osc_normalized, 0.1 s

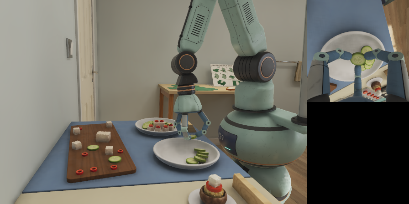R 277 135 50, -11 15 -98, -43 88 18, 33, tips 0 -24 132, 22 12 132, -21 12 132. Base. Camera 525 780 309, -17 -96 -20, -98 17 3

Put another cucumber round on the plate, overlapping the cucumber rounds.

[-0.026, 0.005, -0.024, 0.009, 0.010, 0.029, 0.75, 0.000, 0.000, 0.000, 0.000, 0.000, 0.000, 0.000, 0.000, 0.000, 0.000, 0.000, 0.000]
